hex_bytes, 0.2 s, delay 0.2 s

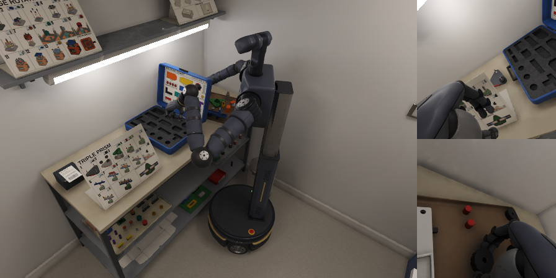R -65 1171 1939, 0 100 0, -42 0 91, 36, tips 15 21 125, 24 72 126, 7 72 126, -10 40 66, -21 39 60. L -152 807 1138, 0 100 0, 88 0 -48, 21, tips 15 -29 125, 24 -65 125, 7 -65 125, -10 -41 66, -21 -39 60. Base. Camera 1192, 1 64 77, 100 -2 0

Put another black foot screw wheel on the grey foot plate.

8007FF7FC80B7FE80CD0D81792F7A57EA75B7D37F376C7CA8008007D57FD7F97E2800800800800800800C68800800800800800800800800800800800800800800800800800800
